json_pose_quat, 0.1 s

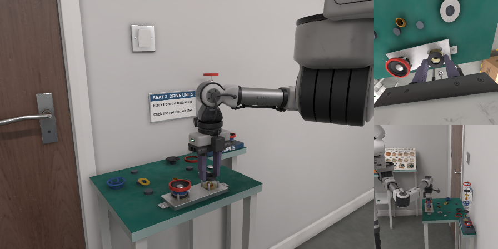R 561 -84 53, 0 0 -100, -22 -97 0, 39. Base. Camera 121 467 354, 67 -70 -22, -73 -69 -2
{"arm": {"position": [0.561, -0.084, 0.053], "rotation": [0.001, -0.994, 0.112, 0.000], "gripper": 0.039}, "base": [0.000, 0.000, 0.000]}

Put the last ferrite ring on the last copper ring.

{"arm": {"position": [0.561, -0.084, 0.051], "gripper": 0.037}}
